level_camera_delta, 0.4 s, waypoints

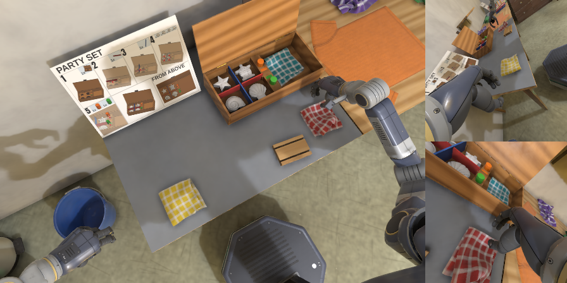R 378 877 456, 1 100 -3, -38 3 92, 32, tips 15 23 125, 24 71 125, 6 70 125, -10 40 66, -21 39 59. L -309 773 -36, 9 99 10, -69 13 -71, 29, tips 14 -25 124, 24 -69 125, 7 -69 125, -10 -40 66, -21 -39 59. Base. Camera 946, -1 95 32, 100 1 0

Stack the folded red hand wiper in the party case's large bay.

R502554498498500499499t500500500i500499500m500500500l499500499 L500500500500500500501t500500500i500500500m500501500r500500500l500500500 B500500500
